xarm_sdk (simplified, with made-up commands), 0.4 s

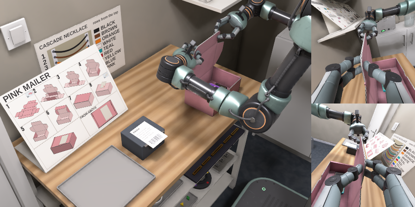R 498 -85 251, 19 95 -25, 92 -8 39, 0, tips 0 -8 145, 12 10 147, -12 6 146. L 500 82 251, 16 -95 -25, -92 -5 -39, 0, tips 0 7 145, 12 -9 147, -12 -6 146. Base. Camera -62 1018 927, 48 -59 -65, -78 -62 -1
right.set_servo_cartesian([497.6, -85.5, 250.6, 122.2, -62.3, 139.6])
right.set_gripper_position(0)
right.move_thumb(0.0, -7.6, 145.4)
right.move_index(11.5, 9.8, 146.8)
right.move_middle(-11.5, 6.1, 146.1)
left.set_servo_cartesian([499.8, 81.8, 251.2, -122.9, -62.4, -140.4])
left.set_gripper_position(0)
left.move_thumb(0.0, 7.2, 144.7)
left.move_index(11.5, -8.9, 146.7)
left.move_middle(-11.5, -5.6, 146.0)
base.move(0.0, 0.0, 0.0)

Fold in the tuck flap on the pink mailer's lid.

right.set_servo_cartesian([479.8, -86.0, 235.7, 107.7, -33.8, 158.7])
right.move_thumb(0.0, 13.0, 134.3)
right.move_index(11.5, -7.8, 137.7)
right.move_middle(-11.5, -9.1, 139.3)
left.set_servo_cartesian([481.4, 82.6, 235.7, -107.6, -33.8, -160.0])
left.move_thumb(0.0, -11.9, 133.9)
left.move_index(11.5, 10.0, 138.4)
left.move_middle(-11.5, 8.0, 139.0)
base.move(-0.1, 0.0, 0.0)
